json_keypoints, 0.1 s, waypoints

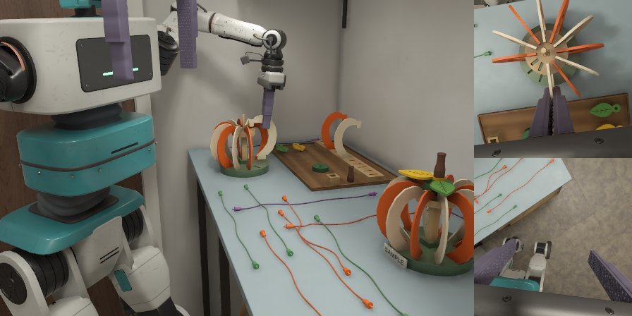R 397 -191 404, 0 0 -100, 0 -100 0, 128. L 210 552 143, -9 -7 -99, -65 76 0, 3. Base. Camera 770 -661 459, -46 84 -30, 88 47 -2
{"right": {"points": [396.6, -191.3, 523.9, 396.6, -117.3, 403.9, 396.6, -265.3, 403.9]}, "left": {"points": [220.3, 560.7, 261.9, 202.4, 561.3, 142.7, 217.5, 543.5, 142.6]}, "base": [0.0, 0.0, 0.000]}

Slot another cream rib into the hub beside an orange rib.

{"left": {"points": [220.2, 561.0, 254.0, 203.5, 560.2, 134.7, 216.8, 544.8, 134.7]}, "base": [0.0, 0.0, 0.001]}
